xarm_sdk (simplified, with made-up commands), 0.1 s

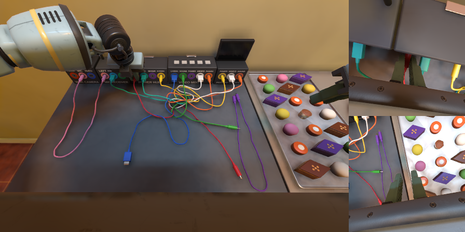R 411 -346 186, 35 1 -94, 0 -100 0, 19. L 642 162 55, 35 1 -94, 0 -100 -1, 11. Base. Head 0 55. Camera 189 0 431, 57 0 -82, 0 -100 0
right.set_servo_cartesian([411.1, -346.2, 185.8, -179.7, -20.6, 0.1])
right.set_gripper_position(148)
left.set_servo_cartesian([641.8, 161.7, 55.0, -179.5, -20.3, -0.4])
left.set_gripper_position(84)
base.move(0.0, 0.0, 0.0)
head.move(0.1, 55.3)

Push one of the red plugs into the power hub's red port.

right.set_servo_cartesian([414.0, -346.4, 184.5, -179.7, -20.4, 0.1])
left.set_servo_cartesian([654.3, 161.7, 55.7, -179.7, -22.4, -0.3])
left.set_gripper_position(0)
base.move(0.3, 0.0, 0.0)
head.move(0.0, 55.2)
